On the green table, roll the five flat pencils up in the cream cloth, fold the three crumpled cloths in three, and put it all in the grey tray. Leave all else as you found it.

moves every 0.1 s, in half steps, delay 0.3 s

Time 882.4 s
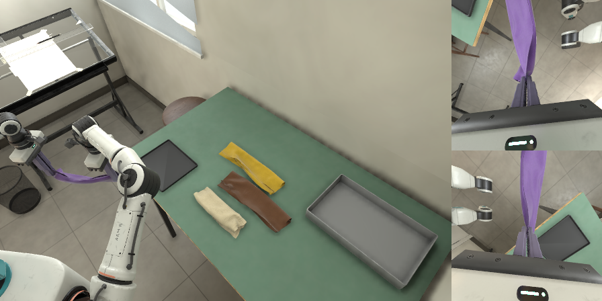C550 R384720406500600500514500599004e437652352 L316720415500600500487500401004e264657361

B500500453
L502498500 B500500447
B500500442
R502500500 B500500437
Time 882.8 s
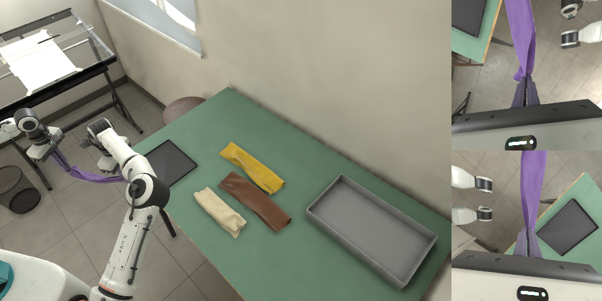C550 R398720402500600500524500597004e445652343 L332720419500600500475500403004e274657371

B500500432
R500500498500502500500 B500500429
B500500426
B500500423
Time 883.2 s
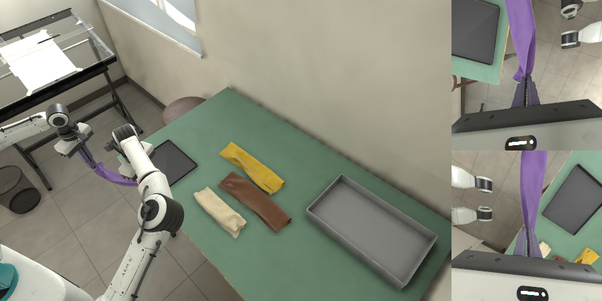C550 R420720393500600500541500591004e455652327 L358720422500600500459499409004e293657385

R502498500 L502500500 B500500420
B500500419
B500500418
B500500418
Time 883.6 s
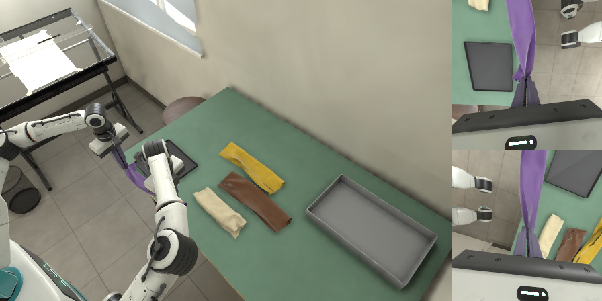C550 R445720376500600500561500579004e464651303 L391719419499600500439499421004e319657398

B500500418
L500500500500500498500 B500500419
B500500420
B500500421
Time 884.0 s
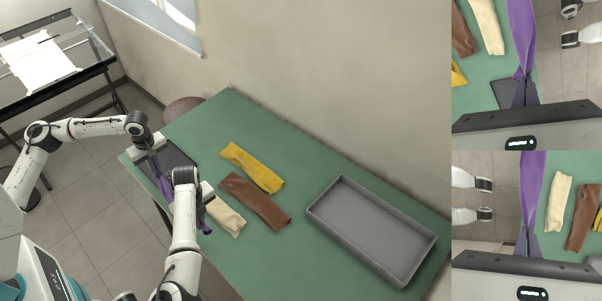C550 R468719352500600500579500561004e468651276 L426720406499600500421499439004e352657404

B500500424
B500500427
B500500431
B500500435
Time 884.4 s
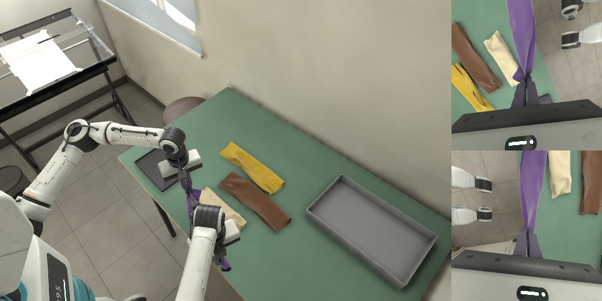C550 R483719323500600500592500539004e464651249 L456720386500600500408500460004e383657402

L498500500 B500500439
B500500444
R500500502 B500500449
R500500502498500500500 L500498502 B500500455
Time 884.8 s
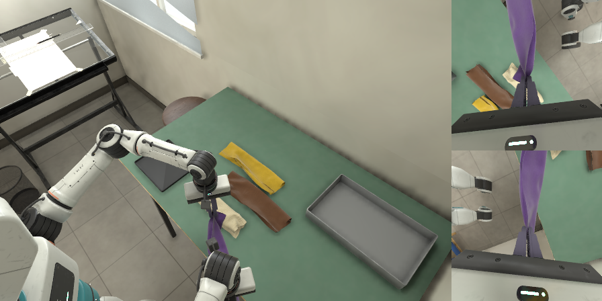C550 R490719295500600500598500519004e456651228 L478720362500600500402500481004e410657394

B500500461
L500500502 B500500467
B500500473
R500500502 B500500480
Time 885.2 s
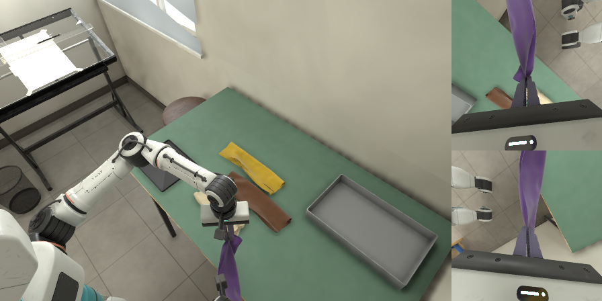C550 R491719274500600500600500503004e447652213 L490719342500600500400500497004e428657385

B500500487
R498500502 L498500502 B500500494
B503500502
B510500512
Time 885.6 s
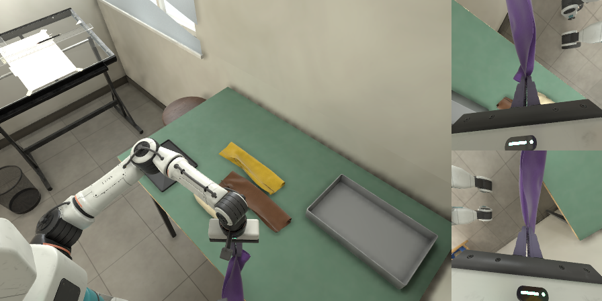C550 R491719263500600500600500494004e441652206 L495719331500600500400500506004e437657379

B520500522
R504502502 L502502502 B529501531
Le498492498 B538501541
R500502504e496494502 L500502504 B545502549
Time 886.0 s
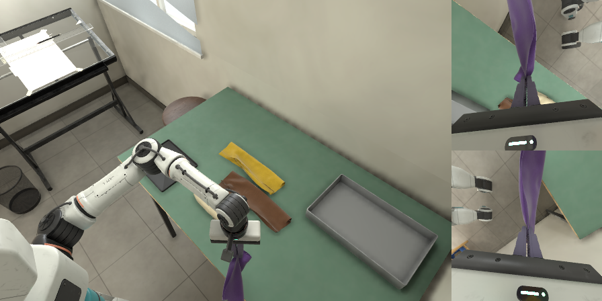C550 R492719263500600500600500495004e443651207 L496719332500600500400500505004e438657379

B552503557
R500500502500498500500 B557503563
B561504568
L498500500 B564504571
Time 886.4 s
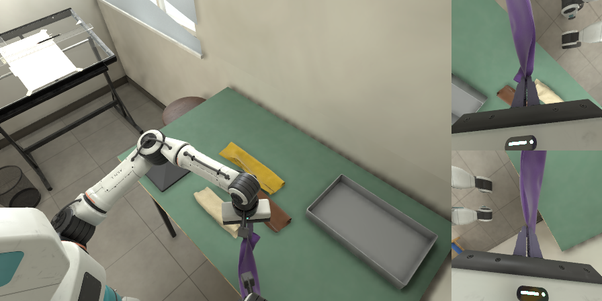C550 R509719280500600500600500507004e467651218 L504719348500600500400500493004e440656388

R500500502 B566505573
L500500502500498500500 B567505574
B567504573
B564504571
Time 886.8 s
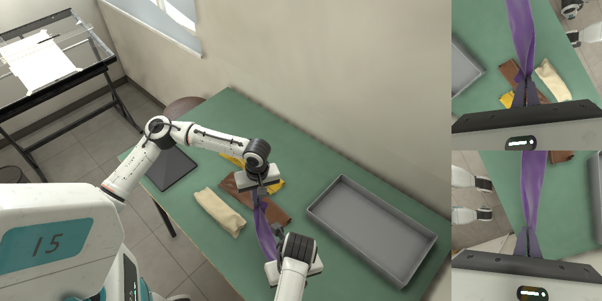C550 R532719311500600500596500528004e504651242 L513719378500600500404500473004e442656403

B561504567
B556504562
B551503556
R500498498502500500500 L500500498 B544502549
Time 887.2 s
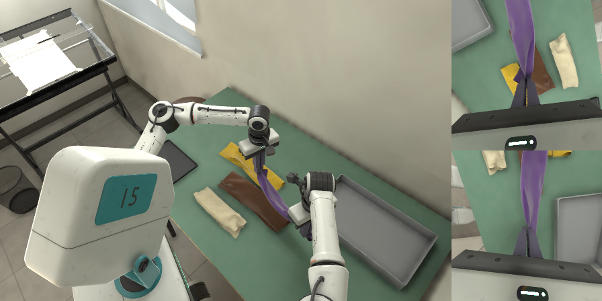C550 R550720351500600500587500549004e537651277 L516720411500600500413500451004e441656420

B536501540
B528501531
L500498498 B519500521
R500500498 B510500511
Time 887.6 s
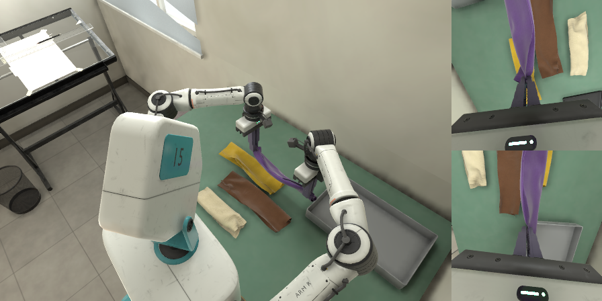C550 R556720384500600500577500563004e557651309 L513720437500600500423500437004e438656433

L502498496
hold
hold
hold
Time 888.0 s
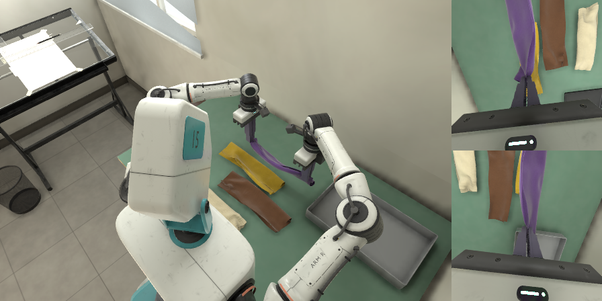C550 R558720397500600500573500569004e564651322 L511720448500600500427500431004e436656438

hold
hold
B500500499
B497500491
B493500476
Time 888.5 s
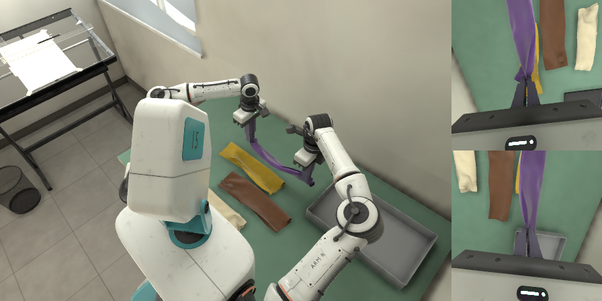C550 R557719397500600500573500568004e564651322 L511720447500600500427500431004e436656437

L502498498 B489500459
R502500496 B486501446
L502500498 B485501440
B485501441
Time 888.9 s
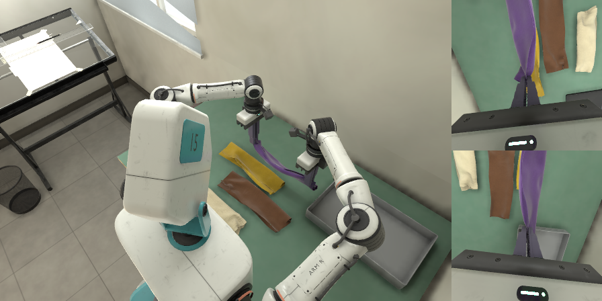C550 R560720391500600500576500565004e563651317 L516720443500600500424500435004e439656437

B486501448
L500500500 B489500460
B494500477
R500500502 L500500502
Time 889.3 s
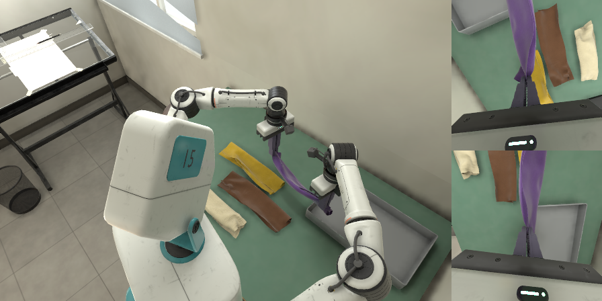C550 R567720366500600501586500550004e558651294 L534720426500600500414500450004e457656434

R500500504 L498502504
hold
hold
hold
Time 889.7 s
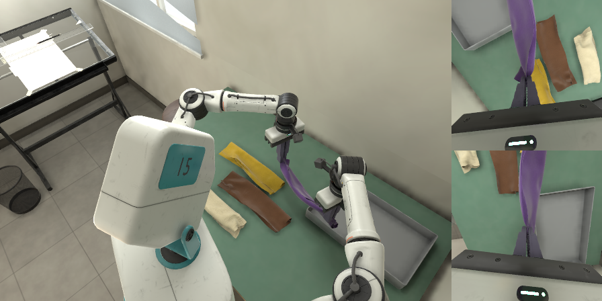C550 R569719358500600500589500545004e554651284 L538720420500600500411500455004e465656432

hold
hold
R508500499500500498500 L506500497
R518500498502498498500 L514500496502498498500
R532502496503496496500 L525500493505496495500
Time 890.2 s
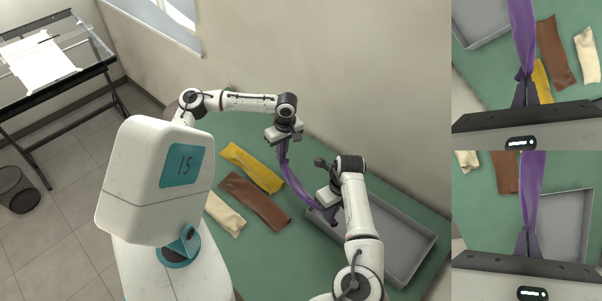C550 R569719359500600500589500545004e554651285 L538720420500600500411500455004e464656432

R546502497505496491500 L535500490507494493500
R558502495505494489500 L543502487507494491500
R566502492505492489500 L550502484507494489500
R574502493507492487500 L556502483509492489500
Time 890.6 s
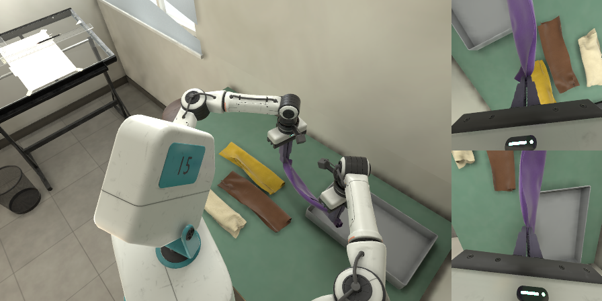C550 R574720358503600502588497547004e554651284 L542720419502600502412503453004e466656431

R578500493506492485500 L558500483511490489500
R578500493506492485500 L560502481511492489500
R576502493506492485500 L558502481509492487500e537490469
R574504493506494485500 L556502483509492487500e533492470
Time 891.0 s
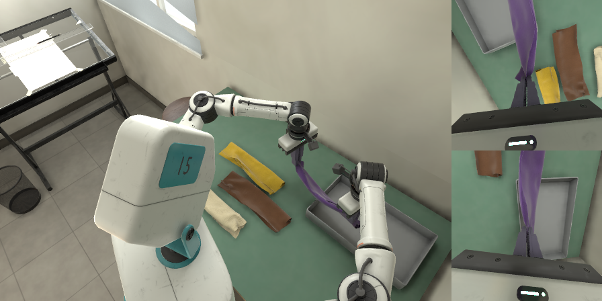C550 R589720357511599506585487552004e556653282 L554720415509599509415512448004e473656427

R568504492506494485500 L554502483509494487500
R566504492506494485500 L550506482509494489500
R566506492506494485500 L550506482509494489500
R568512492504494485500 L554510481509494487500
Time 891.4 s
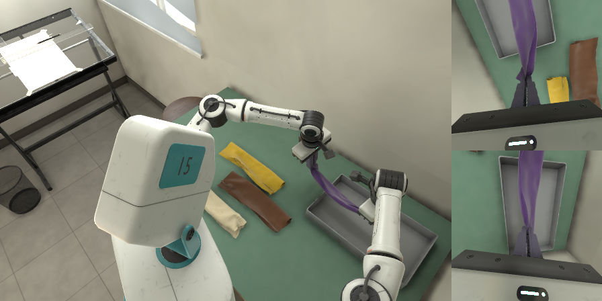C550 R606721355521597512580476556004e557656280 L566721411517597516420523444004e481655420

R570514492504496485500 L556514481509492487500
R570516494506496485500 L556516479509492487500
R570518492506494483500 L556518479509494487500
R568518492506496485500 L554518481508496485500
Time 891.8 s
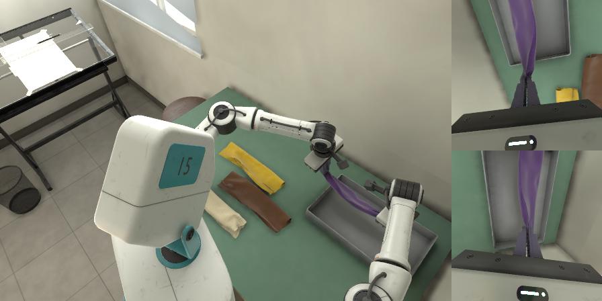C550 R620723353530594516574466558004e559659279 L578723407524594524426533442004e489656413

R564516492504496485500 L550518482507496487500
R554514494505496487500 L543514485507496489500
R544514495505498489500 L535512488505496491500e520506467
R532510496503498492500 L525510491503496494500e515504474
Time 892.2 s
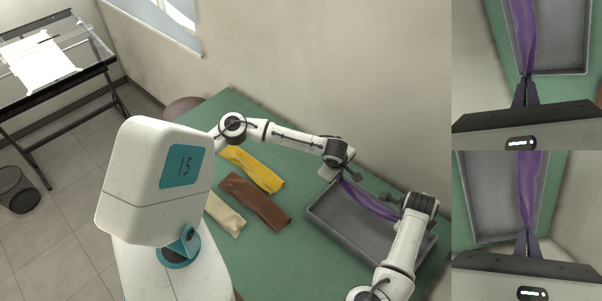C550 R636727351539589521568456559004e560665279 L590727403532590530432544441004e496660405

R520506500 L517506494503498494500
R510502501500500498500
hold
hold
